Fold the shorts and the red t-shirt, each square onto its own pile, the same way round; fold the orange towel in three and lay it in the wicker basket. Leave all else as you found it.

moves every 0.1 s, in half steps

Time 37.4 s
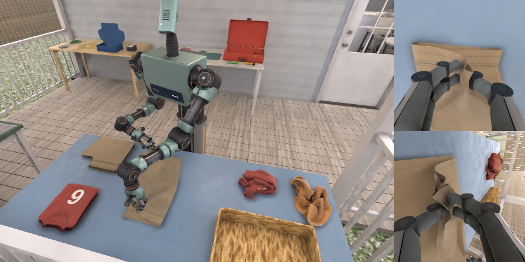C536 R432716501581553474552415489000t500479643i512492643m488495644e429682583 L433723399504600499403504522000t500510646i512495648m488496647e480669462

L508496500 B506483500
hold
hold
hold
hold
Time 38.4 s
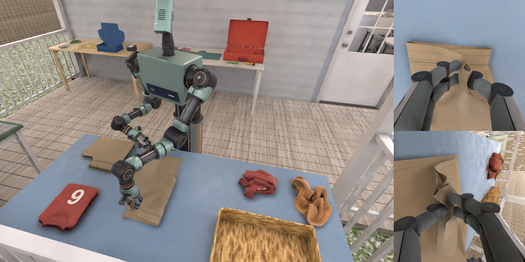C536 R429716501581553474552415489000t500479643i512492643m488495644e424682584 L429723400504600499403504522000t500510646i512495648m488496647e476669463

hold
hold
R494514510500498502500 L491512504499500496500
R488530517503498503500 L483526506498500492500
R483538523503496503500 L479534507498500492500
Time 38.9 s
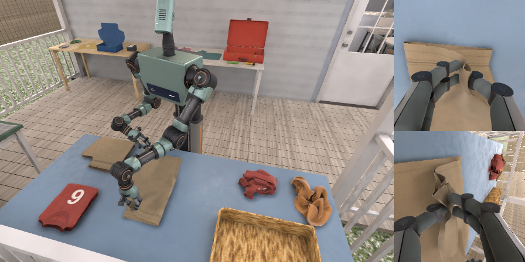C536 R427719503580554476553416488000t500479643i512492643m488495644e423682585 L428726400506600499403506522000t500510646i512495648m488496647e474668463

R483538523503496503500 L481534507496498493500
R486540518503496505500 L483534506496500491500
R490542517505496505500 L489536505498500490500
R491540514505496505500 L493536504498500490500
R491538514505496505500 L493536504498500492500
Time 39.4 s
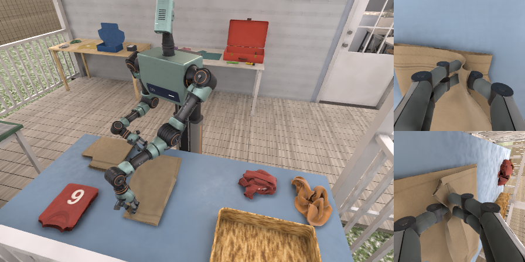C536 R424730508579558481556418487000t500479643i512492642m488495644e419682585 L424736401515599497404515522000t500510646i512495648m488496647e468662461

R494524510 L494522501
hold
hold
hold
hold
